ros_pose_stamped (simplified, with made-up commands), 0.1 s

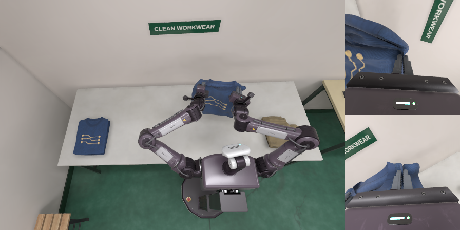R 509 -100 619, 93 -19 -31, -29 -91 -31, 4. L 565 105 599, 91 -27 -31, 34 5 94, 4. Base. Camera -110 266 1554, 44 4 -90, -1 -100 -4
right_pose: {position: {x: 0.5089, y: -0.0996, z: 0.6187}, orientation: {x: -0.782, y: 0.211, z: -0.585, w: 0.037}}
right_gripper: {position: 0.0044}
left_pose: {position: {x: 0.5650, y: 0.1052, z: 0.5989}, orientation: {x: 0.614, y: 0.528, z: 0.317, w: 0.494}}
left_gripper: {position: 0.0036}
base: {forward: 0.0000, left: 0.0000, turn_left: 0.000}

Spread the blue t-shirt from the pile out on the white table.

right_pose: {position: {x: 0.5186, y: -0.1120, z: 0.6001}, orientation: {x: -0.783, y: 0.231, z: -0.578, w: 0.025}}
right_gripper: {position: 0.0000}
left_pose: {position: {x: 0.5831, y: 0.0909, z: 0.5802}, orientation: {x: 0.630, y: 0.520, z: 0.298, w: 0.494}}
left_gripper: {position: 0.0000}
